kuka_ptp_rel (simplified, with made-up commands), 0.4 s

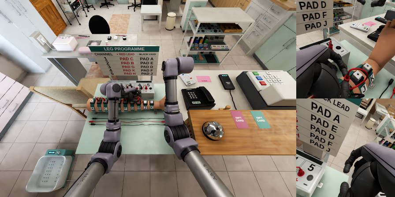R joints 49 -16 77 -8 -91 13, 677 -111 1070, -5 21 -98, 100 -4 -6, 9, tips 16 29 108, 22 63 109, 5 43 74, -11 40 66, -27 38 59. L joints 32 -6 88 37 -98 5, 567 68 966, -38 -52 -76, -89 44 14, 0, tips 14 -36 108, 22 -56 110, 5 -46 62, -12 -43 56, -28 -40 51. Torso joints 802. Base. Head 0 60. Camera 227 0 1579, 50 0 -87, 0 -100 0

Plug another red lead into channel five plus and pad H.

R: PTP_REL {A1 -0.03, A2 -0.01, A3 0.05, A4 -0.01, A5 -0.04, A6 -0.01}
R: GRIP(9.1)
L: PTP_REL {A1 -0.42, A2 0.02, A3 -0.33, A4 -0.05, A5 0.56, A6 -0.48}
L: SET_thumb({thumb_x 1.9, thumb_y -6.1, thumb_z -3.9})
L: SET_index({index_x 0.0, index_y 6.0, index_z -4.9})
L: SET_middle({middle_x 0.0, middle_y 1.0, middle_z 0.1})
